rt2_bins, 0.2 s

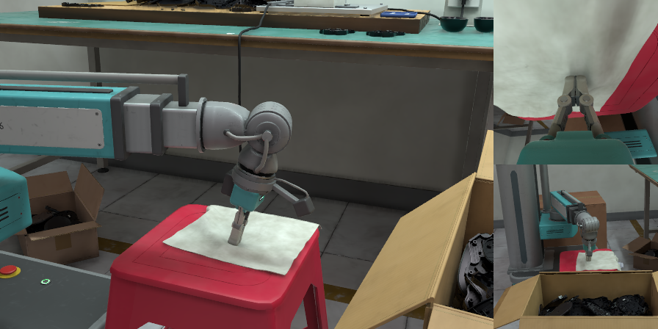R 181 -483 469, -5 25 -97, -100 -1 5, 0. Camera -539 -773 863, 88 33 -33, 36 -93 1

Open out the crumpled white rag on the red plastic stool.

0 131 126 133 145 146 131 200
